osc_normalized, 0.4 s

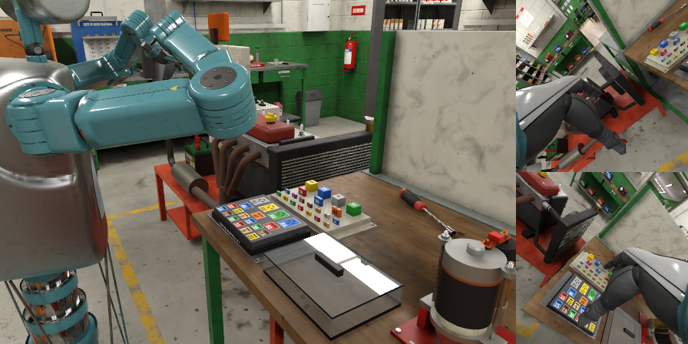R 432 -134 274, 0 0 -100, 100 0 0, 72, tips 15 -12 123, 16 105 124, 6 44 75. L 443 187 288, 0 0 -100, -100 0 0, 96, tips 15 12 123, 21 -106 124, 4 -106 125. Base. Camera 72 -958 480, 45 82 -36, 87 -49 -2

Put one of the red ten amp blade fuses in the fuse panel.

[0.086, -0.248, 0.013, 0.003, -0.058, 0.001, -0.49, 0.000, 0.000, 0.000, 0.000, 0.000, 0.000, 0.000, 0.000, 0.000, 0.000, 0.000, 0.000, 0.000, 0.000, 0.000, -1.00, 0.000, 0.000, 0.000, 0.000, 0.000, 0.000, 0.000, 0.000, 0.000, 0.000, 0.000, 0.000]
